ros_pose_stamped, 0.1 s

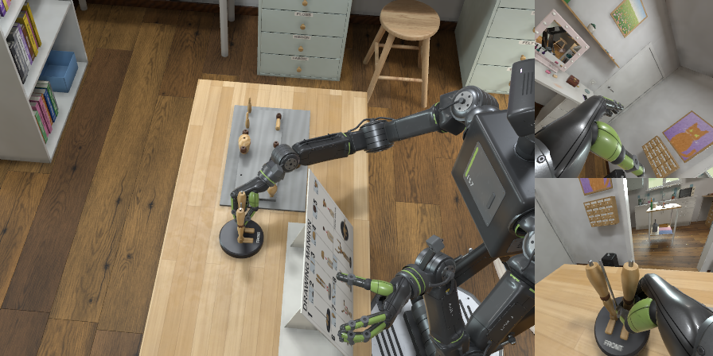R 669 -184 69, 22 68 -70, 96 -28 2, 0, tips 19 43 121, 17 51 123, 7 45 63, -10 43 56, -22 42 51. L 555 305 485, 98 -22 2, -22 -97 -9, 96, tips 15 12 123, 21 -106 124, 4 -106 125, -13 -107 122, -28 -104 102. Base. Camera 839 824 1599, -14 -60 -79, -98 20 3
right_pose: {position: {x: 0.6692, y: -0.1840, z: 0.0695}, orientation: {x: -0.736, y: -0.556, z: -0.315, w: 0.223}}
right_gripper: {position: 0.0000}
right_thumb: {thumb_x: 0.0190, thumb_y: 0.0430, thumb_z: 0.1206}
right_index: {index_x: 0.0169, index_y: 0.0511, index_z: 0.1234}
right_middle: {middle_x: 0.0068, middle_y: 0.0446, middle_z: 0.0628}
right_ring: {ring_x: -0.0102, ring_y: 0.0434, ring_z: 0.0559}
right_little: {little_x: -0.0224, little_y: 0.0421, little_z: 0.0510}
left_pose: {position: {x: 0.5554, y: 0.3050, z: 0.4854}, orientation: {x: 0.691, y: -0.110, z: 0.713, w: 0.046}}
left_gripper: {position: 0.0960}
left_thumb: {thumb_x: 0.0150, thumb_y: 0.0120, thumb_z: 0.1231}
left_index: {index_x: 0.0211, index_y: -0.1057, index_z: 0.1242}
left_middle: {middle_x: 0.0040, middle_y: -0.1062, middle_z: 0.1253}
left_ring: {ring_x: -0.0126, ring_y: -0.1069, ring_z: 0.1215}
left_little: {little_x: -0.0281, little_y: -0.1044, little_z: 0.1022}
base: {forward: 0.0000, left: 0.0000, turn_left: 0.000}

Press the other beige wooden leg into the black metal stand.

right_pose: {position: {x: 0.6691, y: -0.1845, z: 0.0700}, orientation: {x: -0.736, y: -0.556, z: -0.316, w: 0.223}}
right_thumb: {thumb_x: 0.0190, thumb_y: 0.0374, thumb_z: 0.1201}
right_index: {index_x: 0.0167, index_y: 0.0562, index_z: 0.1250}
right_middle: {middle_x: 0.0067, middle_y: 0.0445, middle_z: 0.0628}
right_ring: {ring_x: -0.0104, ring_y: 0.0428, ring_z: 0.0564}
right_little: {little_x: -0.0220, little_y: 0.0421, little_z: 0.0518}
left_pose: {position: {x: 0.5553, y: 0.3049, z: 0.4855}, orientation: {x: 0.691, y: -0.110, z: 0.713, w: 0.047}}
base: {forward: 0.0000, left: 0.0001, turn_left: 0.000}
